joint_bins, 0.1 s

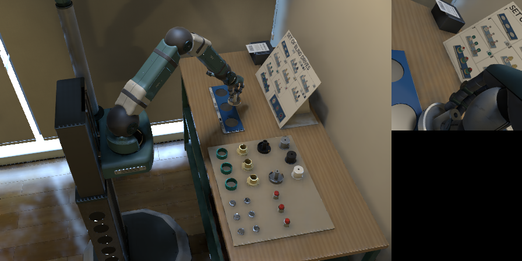R joints -33 49 96 -1 0, 577 358 121, 0 -1 -100, 83 55 -1, 12, tips 15 33 124, 24 58 126, 7 60 125. Torso joints 677. Base. Camera 120 -1072 1434, 13 68 -72, 98 -20 -1

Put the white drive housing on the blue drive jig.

121 133 118 133 128 0 128 128 128 128 128 128 128 128 128 128 128 128 128
